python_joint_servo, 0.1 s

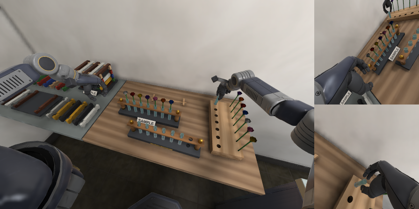R joints 18 86 -101 36 82 -46 25, 751 -197 113, 0 0 -100, 100 0 0, 24, tips 15 28 124, 24 67 126, 6 66 125, -10 41 66, -21 39 59. L joints 91 98 -87 94 113 -58 -26, 451 410 228, 0 0 -100, -91 42 0, 32, tips 14 -23 124, 24 -70 125, 6 -70 125, -10 -40 66, -22 -39 59. Torso joints 550. Base. Camera 111 23 631, 66 19 -73, 27 -96 0
right.servo_j([0.313, 1.504, -1.766, 0.624, 1.429, -0.796, 0.436])
right.gripper.move(0.024)
right.move_thumb(0.015, 0.028, 0.124)
right.move_index(0.024, 0.067, 0.126)
right.move_middle(0.006, 0.066, 0.125)
right.move_ring(-0.010, 0.041, 0.066)
right.move_little(-0.021, 0.039, 0.059)
left.servo_j([1.595, 1.702, -1.524, 1.646, 1.971, -1.013, -0.456])
left.gripper.move(0.032)
left.move_thumb(0.014, -0.023, 0.124)
left.move_index(0.024, -0.070, 0.125)
left.move_middle(0.006, -0.070, 0.125)
left.move_ring(-0.010, -0.040, 0.066)
left.move_little(-0.022, -0.039, 0.059)
torso.move(0.550)
base.move(0.000, 0.000, 0.000)

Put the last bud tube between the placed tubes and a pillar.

right.servo_j([0.311, 1.492, -1.768, 0.621, 1.419, -0.785, 0.440])
right.gripper.move(0.014)
right.move_thumb(0.015, 0.032, 0.124)
right.move_index(0.024, 0.061, 0.126)
right.move_middle(0.006, 0.061, 0.125)
right.move_ring(-0.010, 0.041, 0.065)
left.move_ring(-0.010, -0.040, 0.065)
left.move_little(-0.021, -0.039, 0.059)
